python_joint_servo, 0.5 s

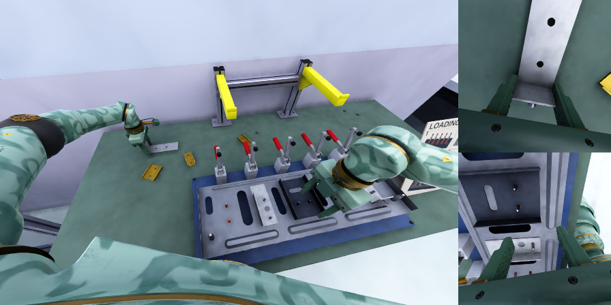R joints 78 59 -84 133 -124 98 102, 323 -191 173, -11 17 -98, -86 -52 1, 62. L joints 77 47 -103 47 -101 73 -90, 531 482 20, 0 0 -100, -93 -36 0, 50. Torso joints 361. Base. Head 10 52. Camera 132 13 591, 61 11 -79, 17 -98 0
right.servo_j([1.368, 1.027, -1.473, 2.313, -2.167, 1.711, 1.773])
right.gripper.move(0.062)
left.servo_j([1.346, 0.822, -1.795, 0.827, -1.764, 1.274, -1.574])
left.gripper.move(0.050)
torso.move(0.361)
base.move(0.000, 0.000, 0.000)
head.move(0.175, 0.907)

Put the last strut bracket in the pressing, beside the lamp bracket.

left.servo_j([1.467, 0.909, -1.822, 0.981, -1.820, 1.367, -1.538])
left.gripper.move(0.040)
